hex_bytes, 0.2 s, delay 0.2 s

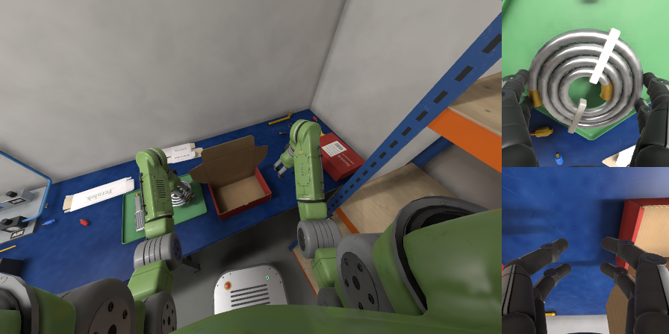R 158 613 425, -5 99 12, -92 0 -40, 40, tips 18 -28 147, 18 28 147, -18 27 147, -18 -28 147. L -344 707 365, -1 100 2, -90 -2 43, 126, tips 19 76 145, 18 -74 146, -18 -76 145, -18 74 146. Base. Head -9 54. Camera 759, 0 81 59, 100 0 0

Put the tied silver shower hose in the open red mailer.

800800800800800800AE98008008008008008008008008008008008008F770176979B78C67C0DC800800800800800800800800800800800800800800800800800
